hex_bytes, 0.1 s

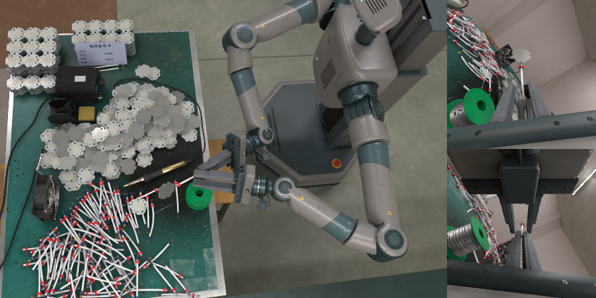R 78 1214 420, -77 -26 -58, -10 -85 51, 5. L 62 1202 390, -99 6 11, -1 -91 41, 30. Camera 1350, 11 92 37, 99 -12 0

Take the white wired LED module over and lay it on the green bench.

8087F97F77F580B7EBFF880F81D785800800800C46
